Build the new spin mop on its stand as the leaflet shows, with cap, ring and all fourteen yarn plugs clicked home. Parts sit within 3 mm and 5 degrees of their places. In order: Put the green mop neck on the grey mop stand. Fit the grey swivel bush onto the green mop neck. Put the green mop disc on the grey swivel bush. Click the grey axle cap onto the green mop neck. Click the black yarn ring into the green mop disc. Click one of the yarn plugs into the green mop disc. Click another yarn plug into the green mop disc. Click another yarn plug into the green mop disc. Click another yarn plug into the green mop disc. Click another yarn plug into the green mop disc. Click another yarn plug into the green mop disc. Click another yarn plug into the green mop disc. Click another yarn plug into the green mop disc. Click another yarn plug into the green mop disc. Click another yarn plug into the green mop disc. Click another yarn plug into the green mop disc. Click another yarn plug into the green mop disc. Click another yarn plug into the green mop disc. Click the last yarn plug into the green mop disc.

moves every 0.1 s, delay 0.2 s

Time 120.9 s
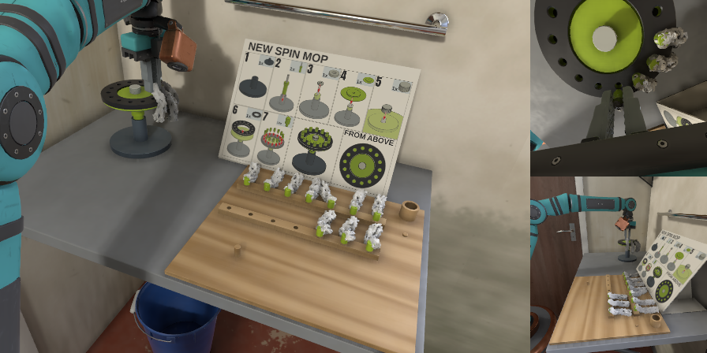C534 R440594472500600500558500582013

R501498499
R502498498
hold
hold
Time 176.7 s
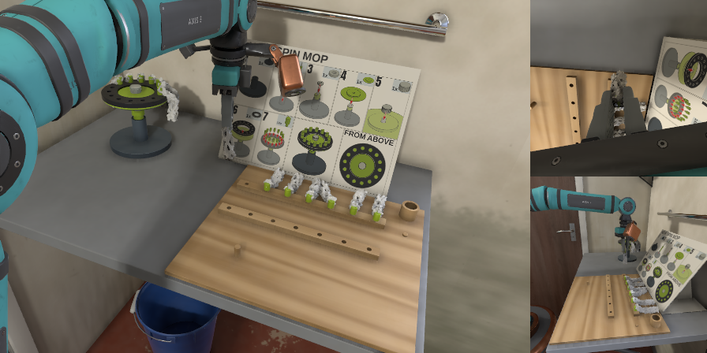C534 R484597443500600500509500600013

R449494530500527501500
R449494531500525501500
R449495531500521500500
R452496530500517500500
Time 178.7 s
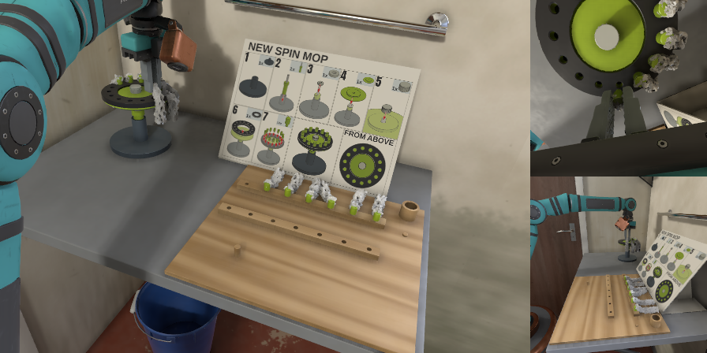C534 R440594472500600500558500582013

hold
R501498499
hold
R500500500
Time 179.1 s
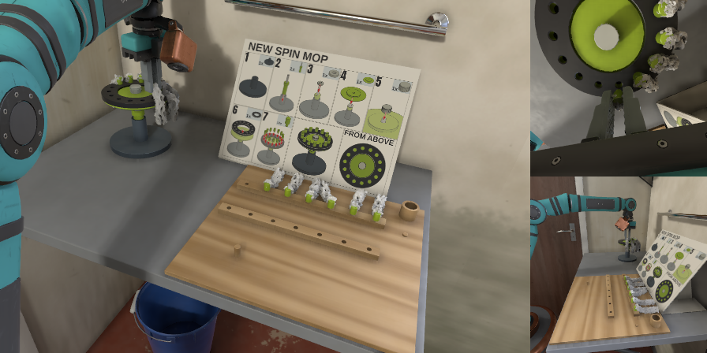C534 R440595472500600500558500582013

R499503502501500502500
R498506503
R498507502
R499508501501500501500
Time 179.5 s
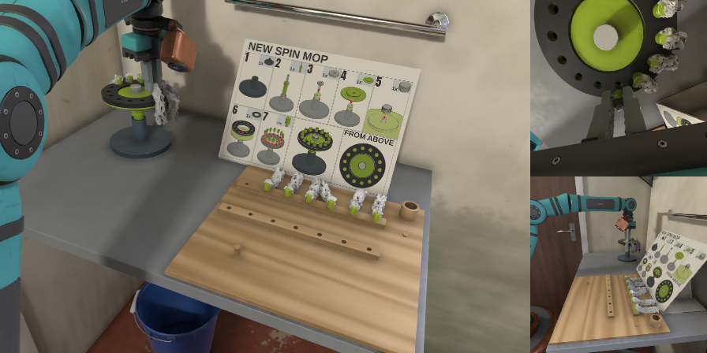C534 R440595472500600500558500582013

R500509499501500501500
R501510498502500502500
R502510497503500503500
R503510497503500504500
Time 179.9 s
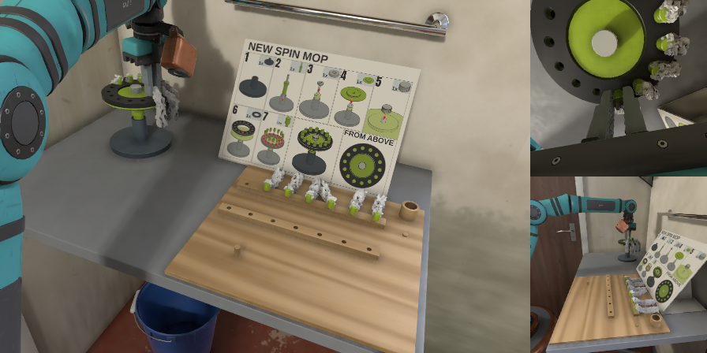C534 R439598473498600501558500582013

R503511497503500504500
R502512499
hold
R501511500
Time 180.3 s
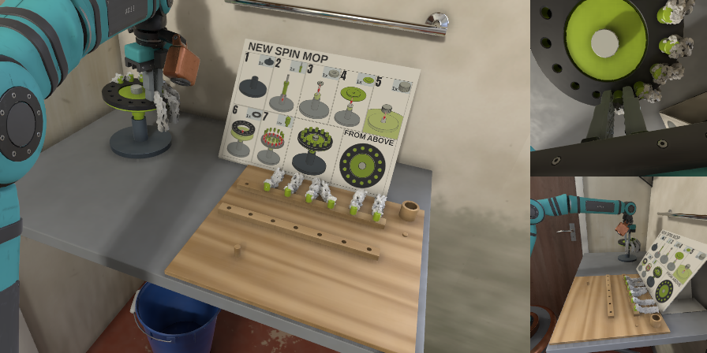C534 R440600472495600504557500582013

R501510500
hold
hold
hold
R500504501498500499500
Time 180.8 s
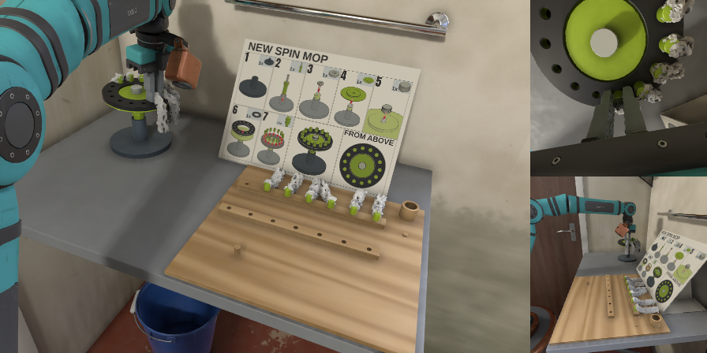C534 R440600472493600505557500582013

R499499502497499497500
R500496505497494496500
R501495507498488496500
R503496509499482497500
R504497510500478498500
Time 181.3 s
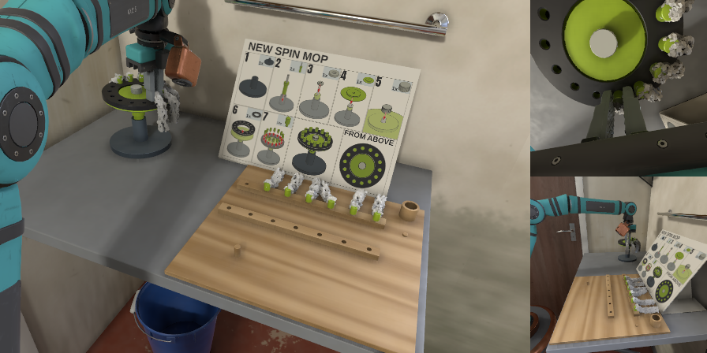C534 R440600473495600503556501583013

R504497511500476499500
R504498510500477499500
R503498509500481500500
R502498507501485500500
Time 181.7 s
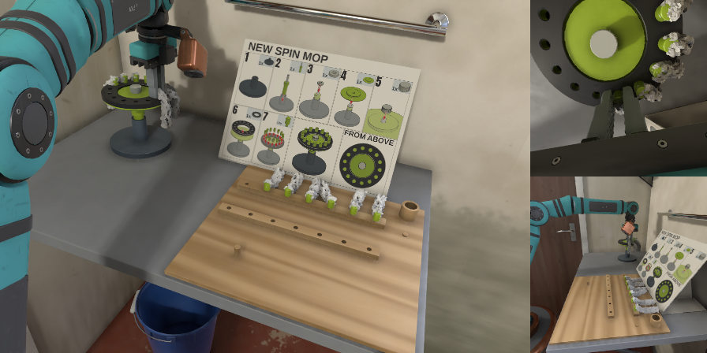C534 R441599476497600501538500592013

hold
R501498501501495500510
R501498500501498500504
hold
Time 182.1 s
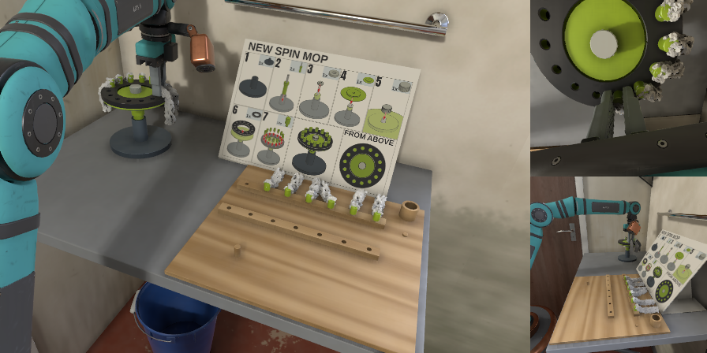C534 R441599479497600500521501598013

R501498499500500500500
R501497499
R500490499
R502482497
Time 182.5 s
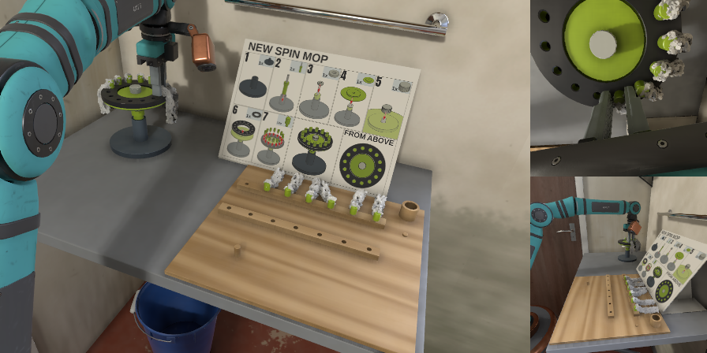C534 R441599479497600501519500598017

R512475490500496500500
R526474481500492499500
R541481470500487498500
R552492462500483498500
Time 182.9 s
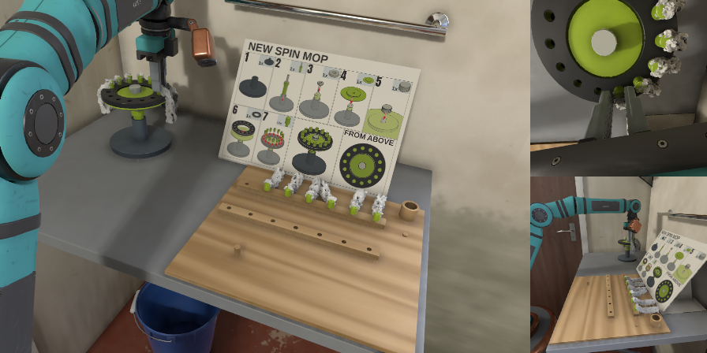C534 R442596478498600500519500598017

R557503456500480498500
R559511453500479499500
R558516452500479499500
R556519451500479499500
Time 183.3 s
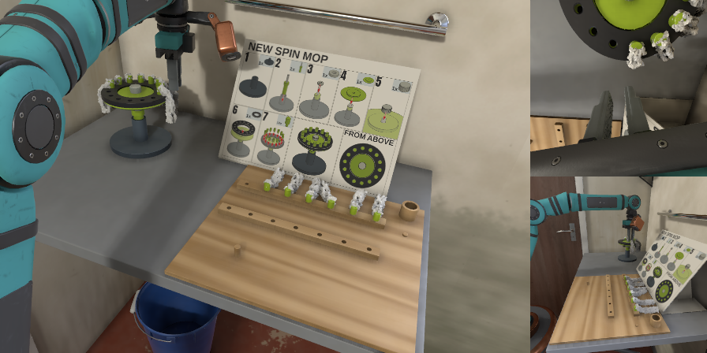C534 R455592469499600500504500600017

R556520450500480499500
R555521450500480499505
R555522450500480499500
R555522451500479500500
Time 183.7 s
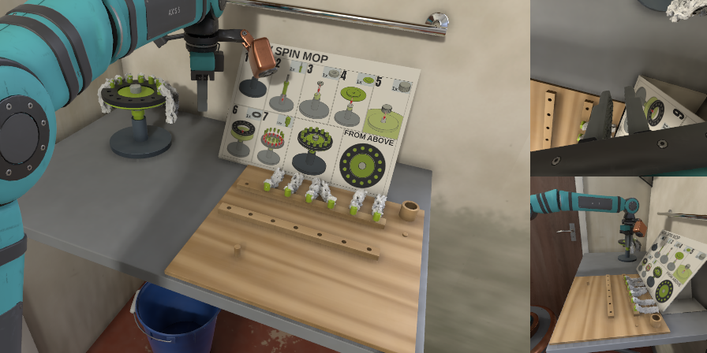C534 R472597454499600500481500598017

R555522451500479500500
R554522452500480500505
R548528456500482499500
R540534463500485499503
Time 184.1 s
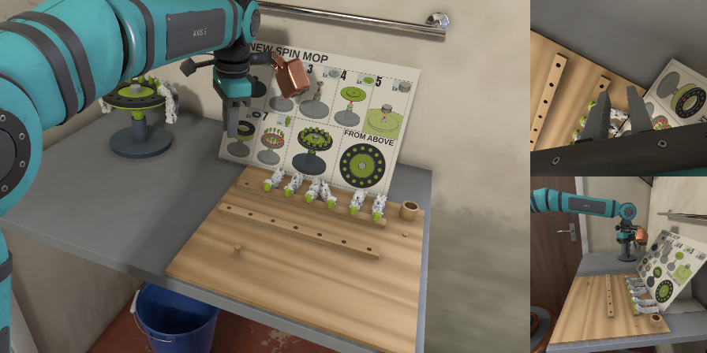C534 R489604440499600500461500592022

R527535475500490499500
R516531485
R506520493
hold
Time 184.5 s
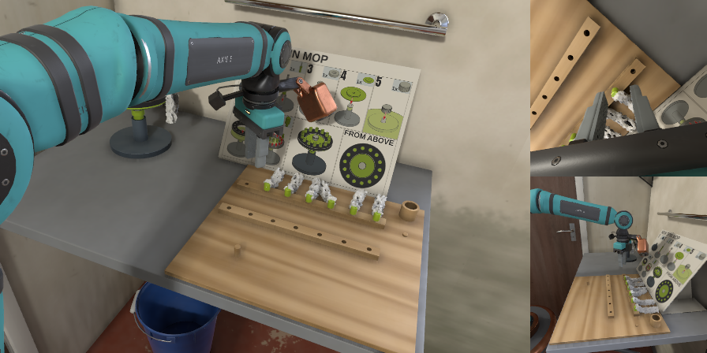C534 R502614428499600500446500584030

hold
hold
hold
hold
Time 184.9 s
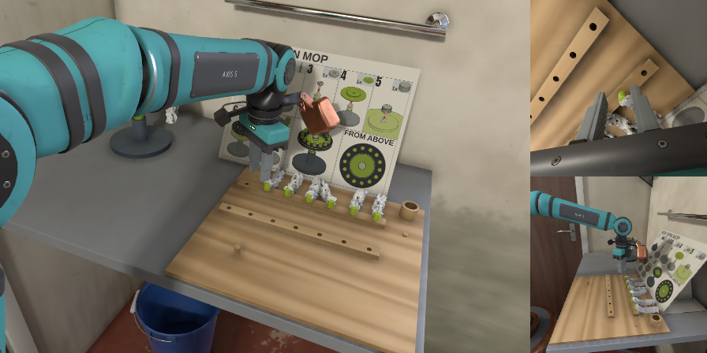C534 R504619426500600500444500583030

hold
hold
R499499500
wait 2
R499505499
R499511499
R499521499
R500527500500499500495
R504526503
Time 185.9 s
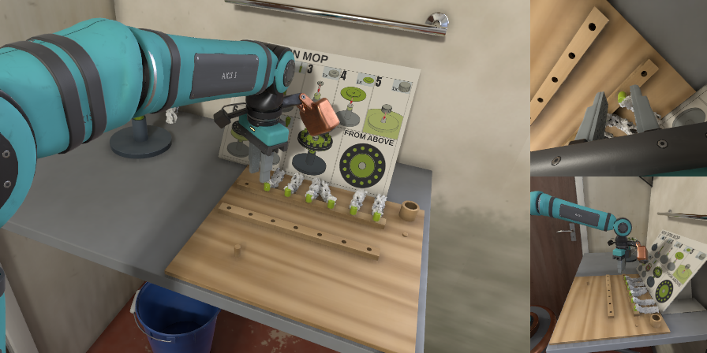C534 R504620426500600500444500583030

R509520506500500500495
R513511509
R513505509
R510501507
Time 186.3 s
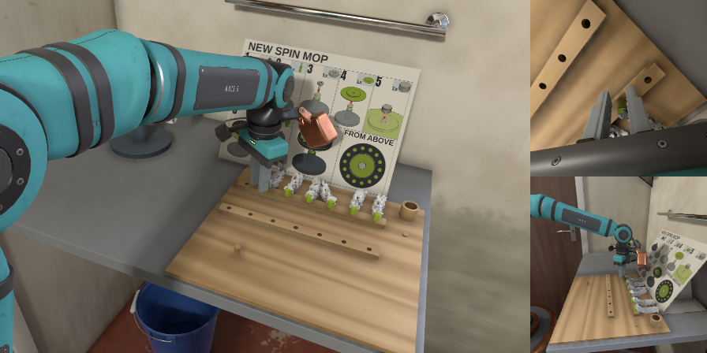C534 R505628427500600499444500583020

hold
hold
hold
R499498499501500500480
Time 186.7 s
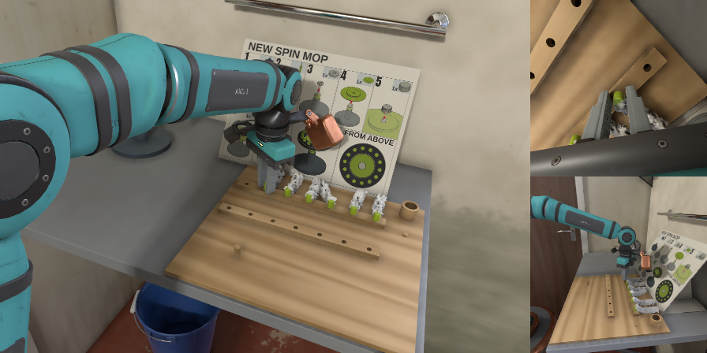C534 R508630430500600499444500583020

hold
hold
R499499499
R499498499
